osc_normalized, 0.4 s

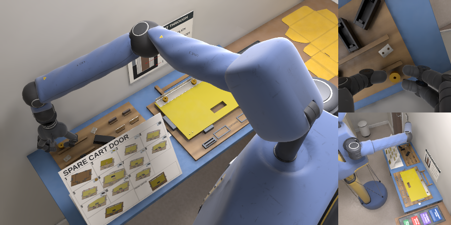R 866 47 27, 2 -2 -100, 70 71 0, 28, tips 0 -26 159, 15 24 160, -15 25 160. Base. Camera 17 407 1402, 36 -46 -81, -79 -62 1

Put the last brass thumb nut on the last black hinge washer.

[0.043, -0.017, -0.033, 0.000, 0.000, 0.000, 0.64, 0.000, 0.000, 0.000, 0.000, 0.000, 0.000, 0.000, 0.000, 0.000, 0.000, 0.000, 0.001]
